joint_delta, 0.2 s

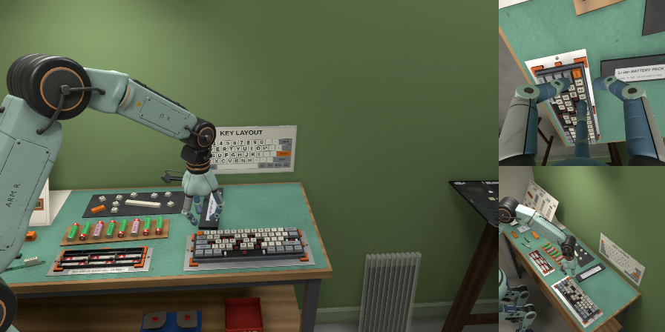R joints 33 23 96 7 52 -7, 411 -270 86, -1 0 -100, 87 -49 -1, 40, tips 0 -28 146, 24 14 146, -24 14 147. Torso joints 179. Base. Camera -372 -505 716, 86 11 -50, 14 -99 1

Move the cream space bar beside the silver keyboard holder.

R429498492491504501501t500500500i501501500m499500500
